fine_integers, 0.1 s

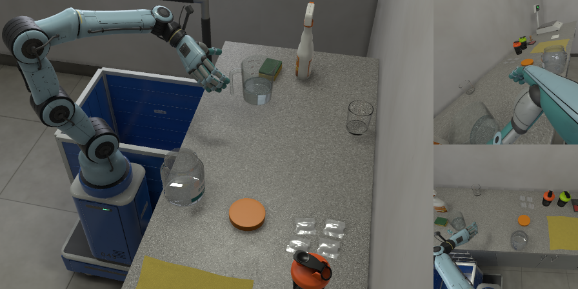R 72 427 1092, -28 75 -60, 94 35 1, 114, tips 18 -30 137, 25 141 137, 5 142 138, -15 143 133, -34 139 110. Camera 1440 775 2123, -69 -19 -70, -24 97 -3
7248,42674,109160,-13005,-18906,-6639,11420,1800,-3038,13652,2506,14140,13697,463,14195,13769,-1493,14305,13344,-3369,13924,10996

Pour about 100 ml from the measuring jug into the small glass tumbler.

3248,43912,109090,-11741,-19215,-6069,11420,1809,-3114,13666,2495,14132,13739,464,14196,13773,-1500,14305,13347,-3317,13967,10955
